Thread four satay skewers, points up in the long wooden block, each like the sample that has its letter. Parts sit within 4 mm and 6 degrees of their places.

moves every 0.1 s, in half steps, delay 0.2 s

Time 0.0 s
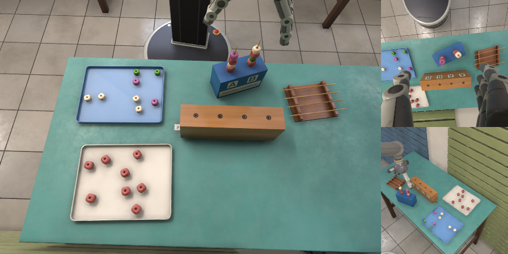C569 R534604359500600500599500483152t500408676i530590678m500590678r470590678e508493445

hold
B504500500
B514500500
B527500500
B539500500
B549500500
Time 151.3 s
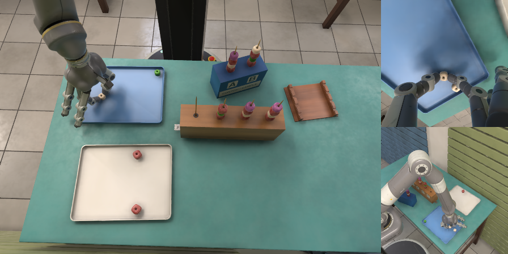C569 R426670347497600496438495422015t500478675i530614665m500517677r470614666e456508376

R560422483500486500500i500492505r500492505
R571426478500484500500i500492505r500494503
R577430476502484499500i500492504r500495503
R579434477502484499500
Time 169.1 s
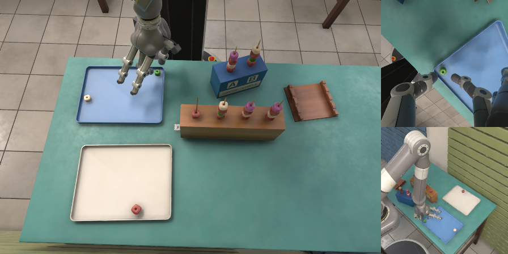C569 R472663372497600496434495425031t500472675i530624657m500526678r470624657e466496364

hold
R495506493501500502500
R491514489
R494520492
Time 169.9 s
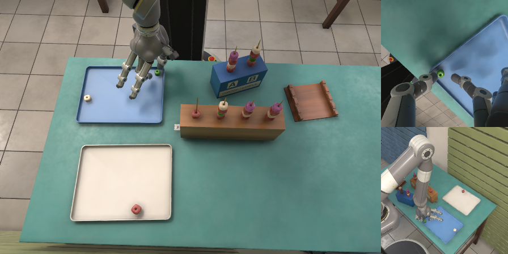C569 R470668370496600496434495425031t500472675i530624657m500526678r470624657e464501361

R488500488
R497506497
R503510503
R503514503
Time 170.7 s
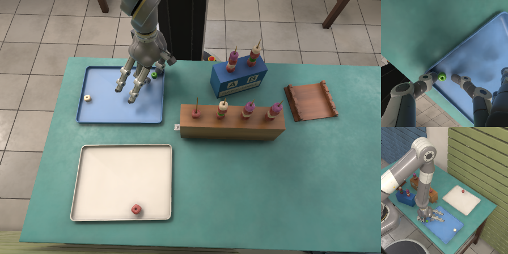C569 R469671368496600496434495425030t500472675i530624657m500526678r470624657e463503360

Rt500504500m500496500
hold
Rm500496500
Rt500504500m500496500
Rm500496500
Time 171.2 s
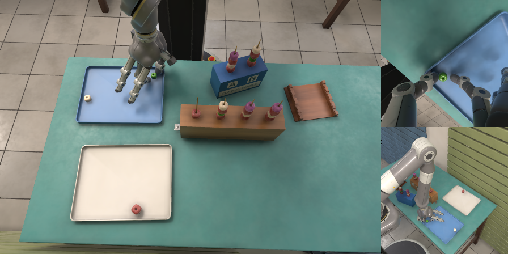C569 R469671368496600496434495425024t500476675i530624657m500522678r470624657e463504359

Rt500503500m500496500
Rt500500501m500499500
Rt500503499i500498502m500494498r500497502
Rt500506498i500494505m500489496r500493506
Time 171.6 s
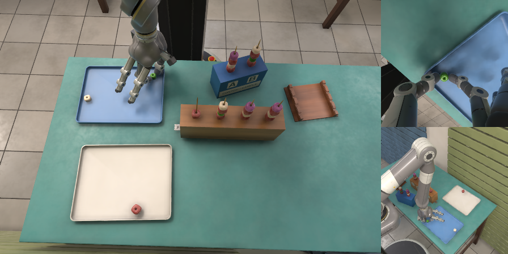C569 R469671368496600496434495425018t500478675i530624657m500519678r470624657e463504359

Rt500507497i500493506m500488495r500492506
R501484497t500508497i500492506m500489496r500492506
R503456497i500492506r500492506
R509432490500498500500i500492506r500492505
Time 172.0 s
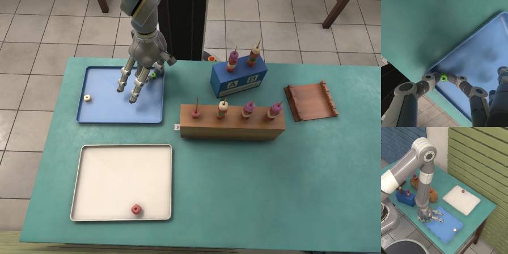C569 R469669368496600496434495425014t500479675i530618663m500517677r470616663e463502360

R519420474500496500500i500492505r500492505
R527418462502494499500i500492505r500492505
R534418457502494499500i500492505r500493504
R534420453501494502500i500492505r500493504
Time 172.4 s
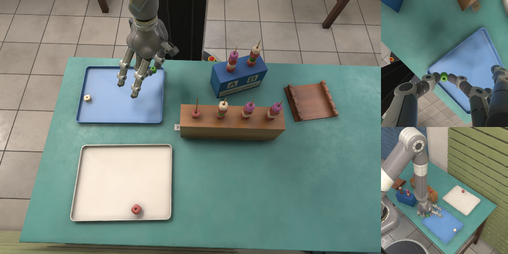C569 R472652362497600496436495423014t500479675i530608669m500517677r470607669e475485371

R535424450501494502500i500492504r500493504
R538426447502494499500i500493504r500494503
R538426447502494499500i500494503r500494503
R539428444500494500500
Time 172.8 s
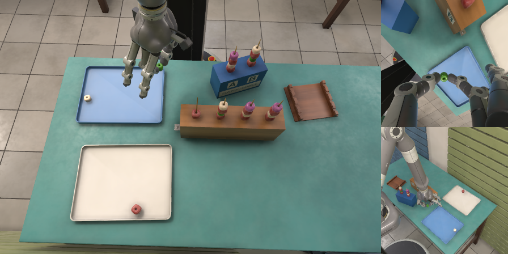C569 R481635352497600496440495420014t500479675i530598674m500517677r470599674e492472385

R541432443501494502500
R542436441501494502500
R543438438500494500500
R547444436500494500500
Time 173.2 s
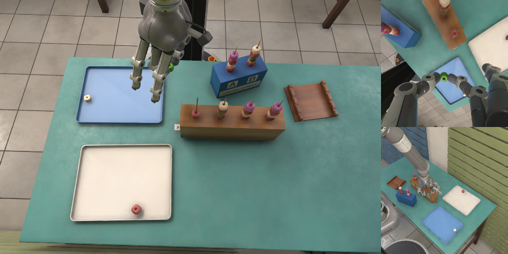C569 R490619339497600495443494418014t500479675i530595676m500517677r470595676e501467396

R549452431500494500500
R547474436500494500500
R537504449500496500500
R522516469500498500500
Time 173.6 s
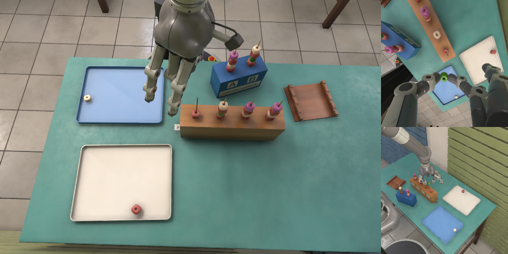C569 R500609325497600495447495415014t500479675i530595676m500517677r470595676e505468396

R508510488
hold
hold
hold
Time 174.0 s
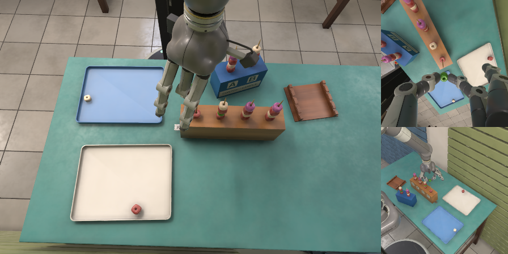C569 R503611321497600496448495415014t500479675i530595676m500517677r470595676e507471392

R507518495
R512536493
R508540494
R502536499499500498500
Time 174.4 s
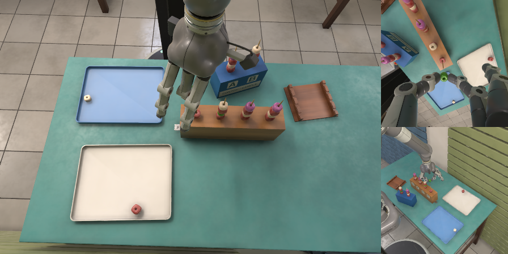C569 R505615320497600496448495415014t500479675i530595676m500517677r470595676e508473389

R498538501
R499548503
R502562499
R500574500
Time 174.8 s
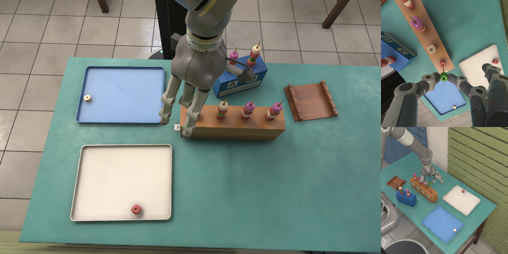C569 R505625320498600496448495415014t500479675i530595676m500517677r470595676e509477383

R498570501
R498556501t500506498m500493498
R501530502t500502499m500498499
R501508502t500499500m500501500
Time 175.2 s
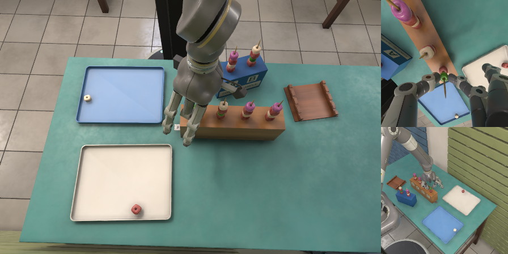C569 R505640320498600496448495415014t500479675i530595676m500517677r470595676e510486374

Rt500498500m500502500
Rt500497500m500502500
hold
hold
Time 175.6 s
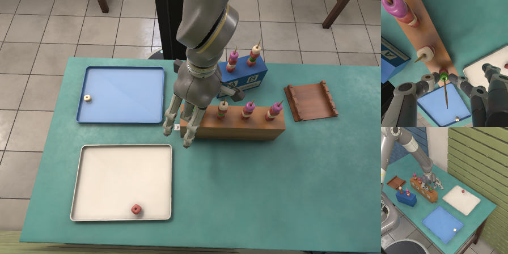C569 R505641320498600495448495415019t500477675i530595676m500519677r470595676e510486373

Ri500513493m500503500r500513493
R498494501500498500500t500496501i500517491m500506501r500520489
R488472503500492500500t500495501i500520487m500507501r500520488
R473450503500484500500i500516489r500517488
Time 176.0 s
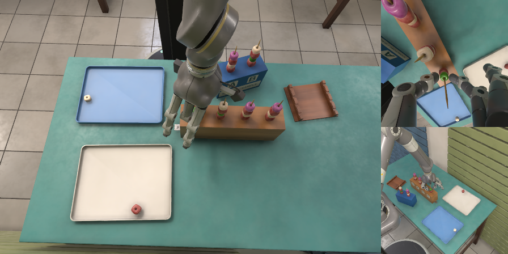C569 R505640320498600495448495415024t500475675i530605671m500522678r470606671e510486374

R441450495500466500500i500513490m500503500r500511491
R411466481502450499500t500498500
R402490459502446499500i500504497r500504497
R410508443500446500500i500502498
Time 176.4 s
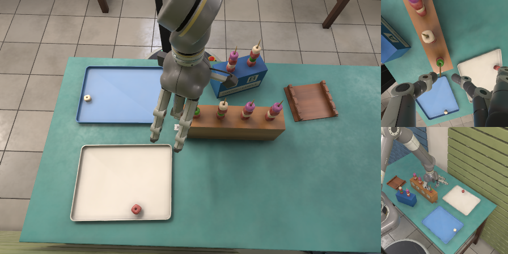C569 R493631319499600495471495404033t500471676i530623659m500527678r470622659e498480377

R421520434501444502500
R429528426500444500500
R435536419500446500500
R442542416498446501500
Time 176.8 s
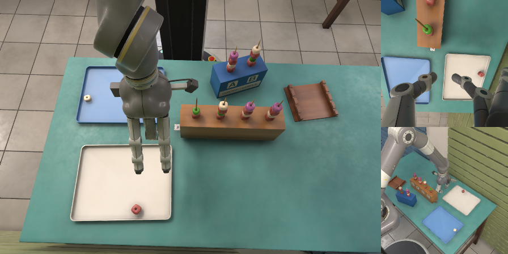C569 R475635304501600496515495401034t500470676i530624657m500527678r470625657e481488368

R452546414497444499500e451578451
R460548413497444499500e456586454
R468552411498444501500
R477556412498446501500
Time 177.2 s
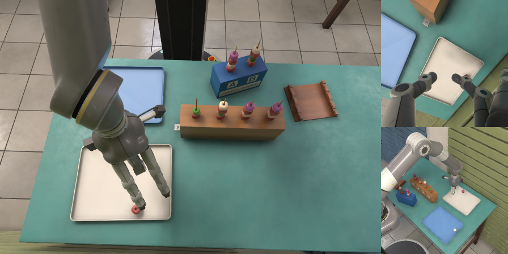C569 R464645285503600497555496417034t500470676i530625657m500527678r470624657e470506357

R490554415497450499500
R498550420497452499500
R509546431496456502500
R520542439496460502500
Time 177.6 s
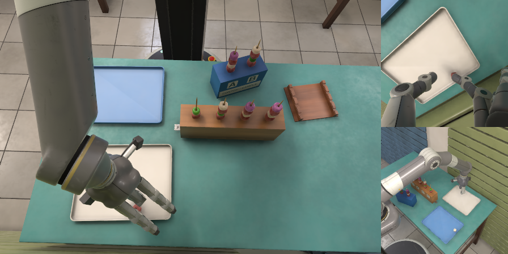C569 R460656266505600499583495445034t500470676i530625657m500527678r470624657e465531348

R519528459498474501500
R510512483498490501500
hold
hold
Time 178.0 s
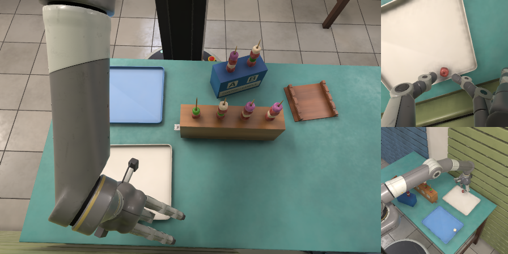C569 R464663257505600500593496463034t500470676i530625657m500527678r470624657e468547345

R500504500
R502518499497500499500
R503530501
R501536502
